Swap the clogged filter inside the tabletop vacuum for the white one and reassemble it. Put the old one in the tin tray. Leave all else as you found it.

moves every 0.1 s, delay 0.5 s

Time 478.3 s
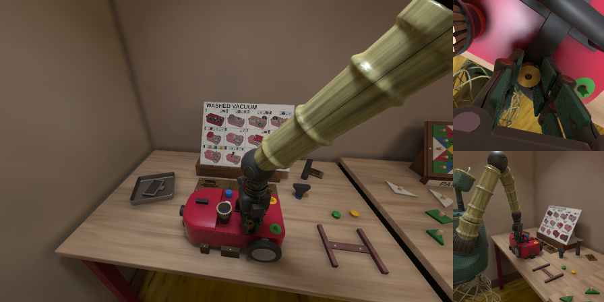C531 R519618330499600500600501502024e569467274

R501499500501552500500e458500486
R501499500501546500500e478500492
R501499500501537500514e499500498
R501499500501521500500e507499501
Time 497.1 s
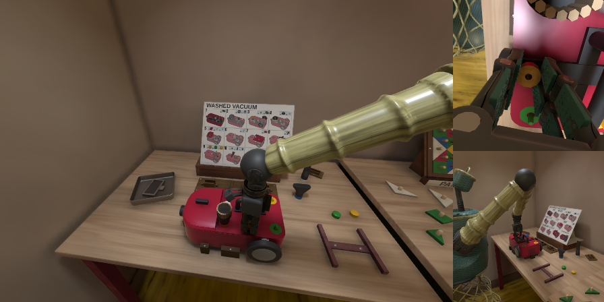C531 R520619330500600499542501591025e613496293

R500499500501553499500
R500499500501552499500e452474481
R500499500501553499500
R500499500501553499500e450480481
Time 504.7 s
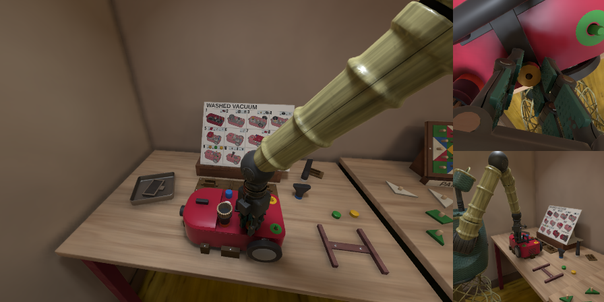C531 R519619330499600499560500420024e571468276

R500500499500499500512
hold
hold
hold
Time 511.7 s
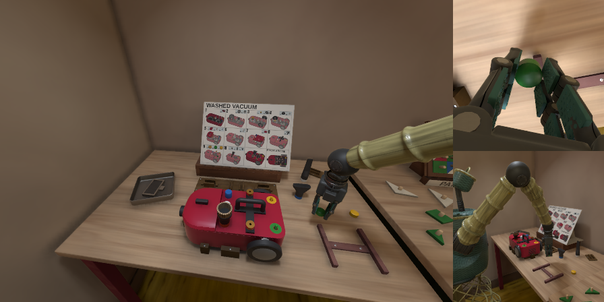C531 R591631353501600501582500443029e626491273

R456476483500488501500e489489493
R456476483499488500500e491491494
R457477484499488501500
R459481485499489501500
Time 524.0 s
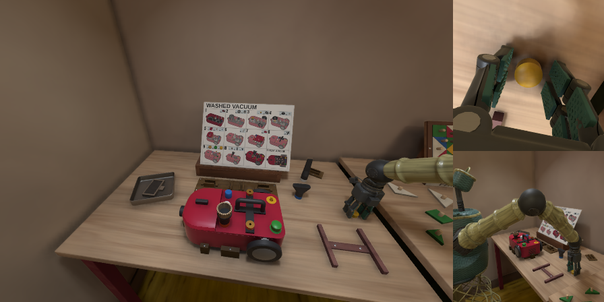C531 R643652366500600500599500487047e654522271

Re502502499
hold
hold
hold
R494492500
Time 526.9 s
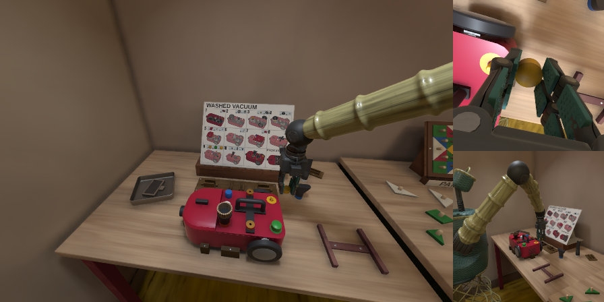C531 R554611365501600500599499487029e609486283

hold
R499505495
R498511490
R498514491501500501500
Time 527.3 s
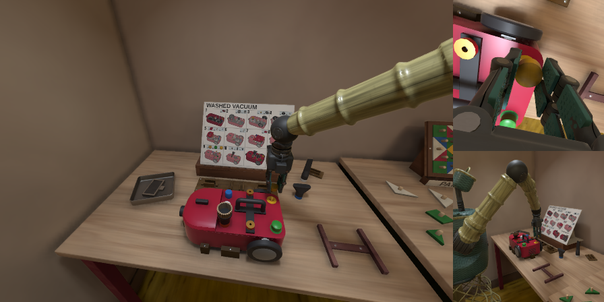C531 R546610365501600500599499487029e606485285

R498514494
R499509498
R500503499
hold
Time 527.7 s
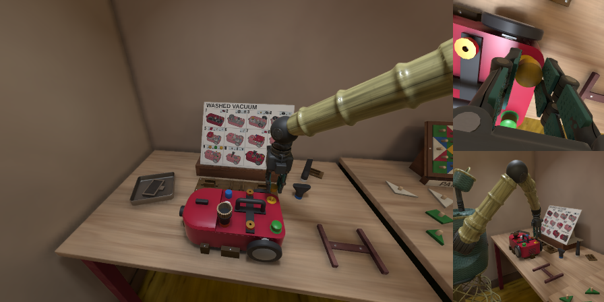C531 R546611363501600500599499487029e605485285

hold
R500500500
hold
R500501500
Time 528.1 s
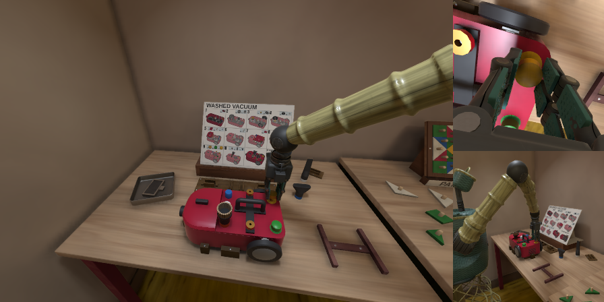C531 R545616361500600501599500487029e605486286

R500503500
R499505500499500499500
R499506500
R499506500e501504504
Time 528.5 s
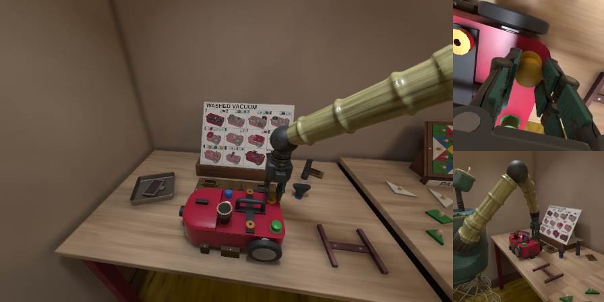C531 R545616361500600501599500487029e605486286

R500505500
R500505500
R499506500
R499504500
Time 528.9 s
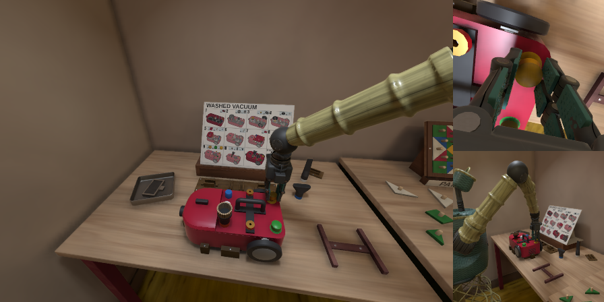C531 R545617361500600500599500487029e604486287

R500500500
hold
hold
hold
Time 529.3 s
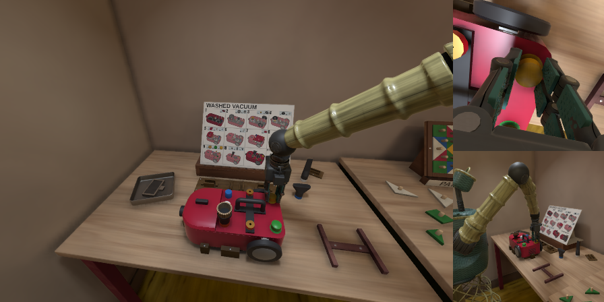C531 R545620361500600500599500487029e604487288

hold
hold
R499500500500500500510
hold
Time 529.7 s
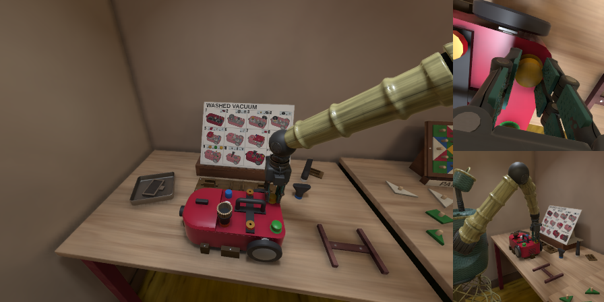C531 R545620361500600500599499487029e604487288

hold
hold
hold
hold
R500495500
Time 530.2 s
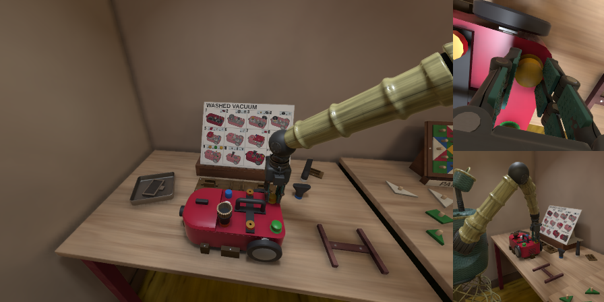C531 R545620361501600500599499487037e604487288

R500491500
R500489500
R500490500
R500494501
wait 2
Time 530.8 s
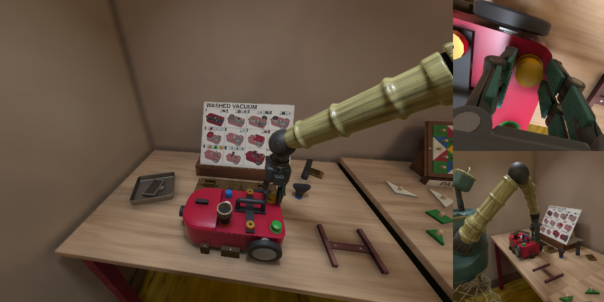C531 R545619361501600500599499487039e604487288

R499500500500500500461
hold
hold
hold
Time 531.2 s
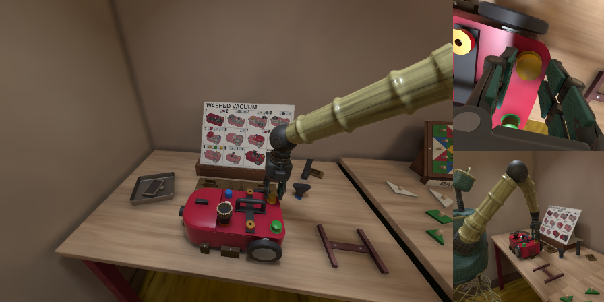C531 R545615361501600500599499487039e605486286

hold
hold
R500503500
R500507500
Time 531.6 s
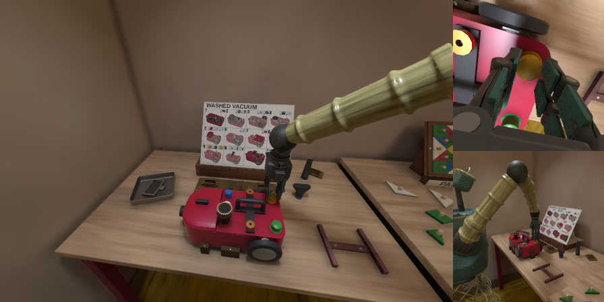C531 R545615361500600500599499487018e604486286

R500510500
R500510500
R500514500e501506507
R500517500
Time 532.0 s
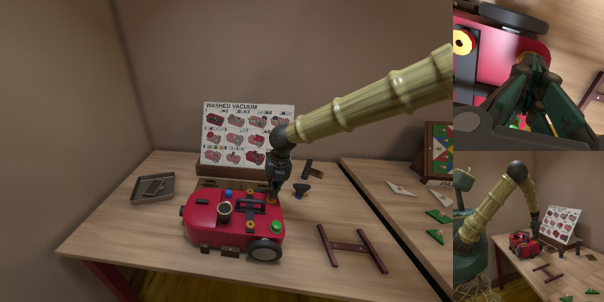C531 R545615362500600500599499487000e604486286

R500518500
hold
hold
R501507500
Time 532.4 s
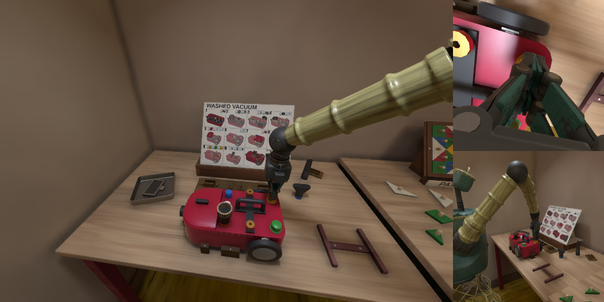C531 R545617362500600500599500487000e604486288

R502498501499499500540
R509491506500492500540
R517486512501484500540
R526490517500477500532e532518499
R531498521500472500500e536526503
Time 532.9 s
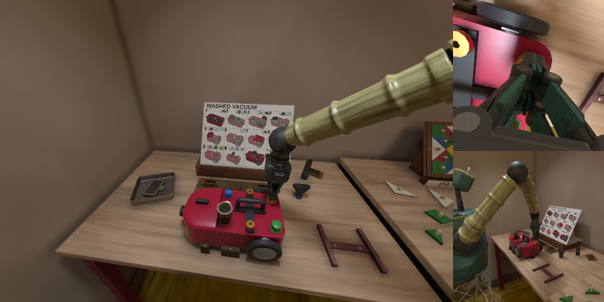C531 R545617362501600500599499487000e605487288

R533505523500469500500e534529505
R532508523500468499500e530530507
R531511522500468499500e528531508
R531514522500469500500
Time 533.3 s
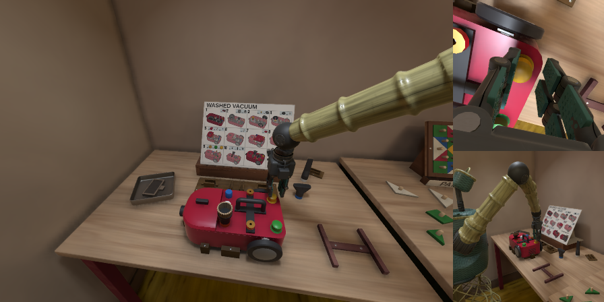C531 R550613365500600500600500504040e614491286

R532515522500469500500
R532515522500469499500
R531515522501468499500e519530506
R530515522501469500500e519531505
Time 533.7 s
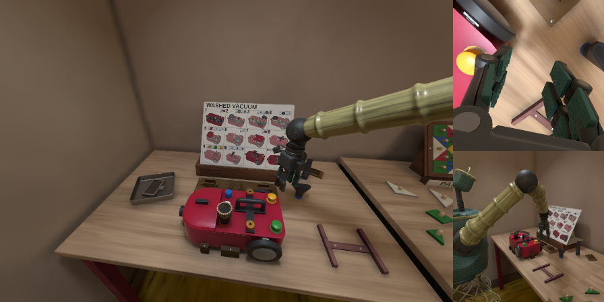C531 R565615375500600500587500549051e628504288

R528513519500473500500e514525504
R523511515500478500500e510520504
R515511511501484499500
R508511507501490499500
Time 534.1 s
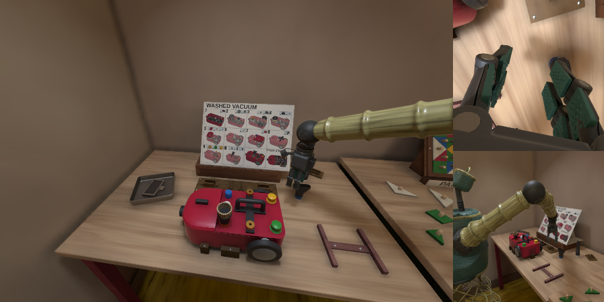C531 R577621383500600499560501580051e634514290

R503507503500495500500
hold
R500499500
hold
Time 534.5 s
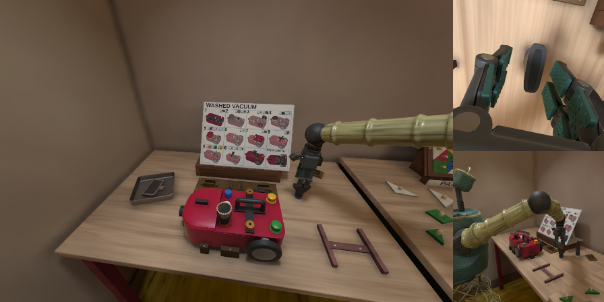C531 R589627392499600499522501598051e641525292

R499501500
R499507500
R500513499
R500517499
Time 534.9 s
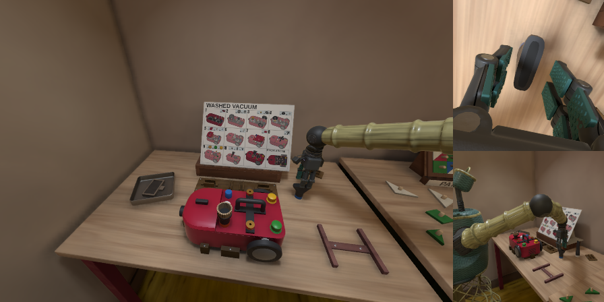C531 R592630394500600499512501599051e642528294

R499518500e501509505
R499519500e501510505
R499519500501501499500e500509505
R499517500e500507504
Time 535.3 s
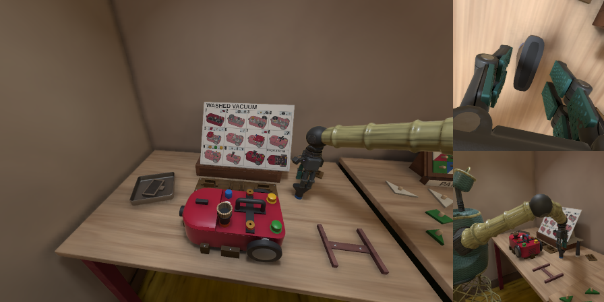C531 R592631394500600500513500599051e642529294

R499514500
R500509500
hold
hold
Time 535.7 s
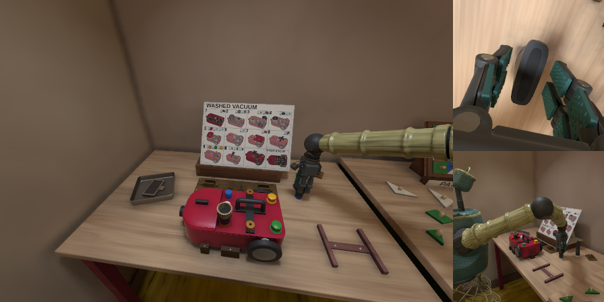C531 R592640393500600500513500599051e642533297

R500499499500500500477
hold
hold
hold
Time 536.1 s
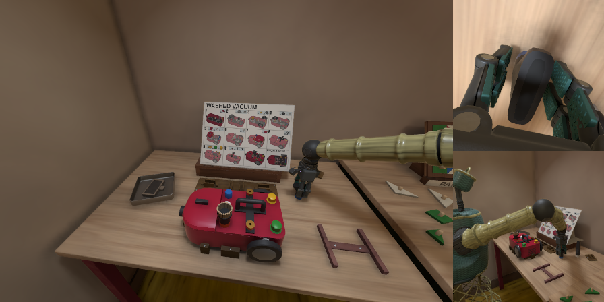C531 R592646394501600500513500599051e642535298

hold
R499499500500500500491
hold
hold
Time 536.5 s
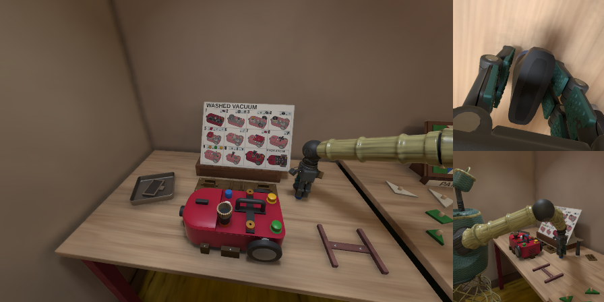C531 R592646393501600500513500599035e642535298

hold
R496491499
R491480498
R481471494
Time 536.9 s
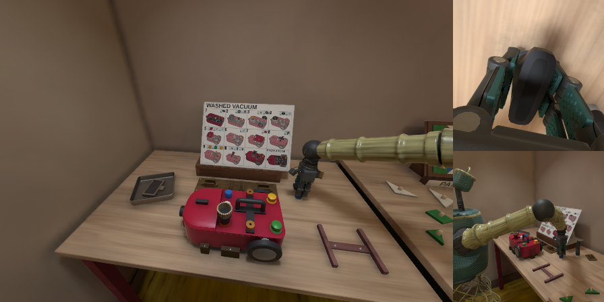C531 R592645393501600500513500599034e642535298

R470466491e492481496
R466464490
R466464490
R465464490
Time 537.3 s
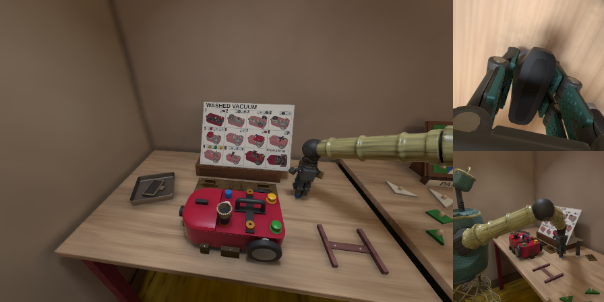C531 R591643393501600500513500599034e641534297

R465464490e487480498
R464467489e487482499
R461471489e484482500
R457477487e481483503
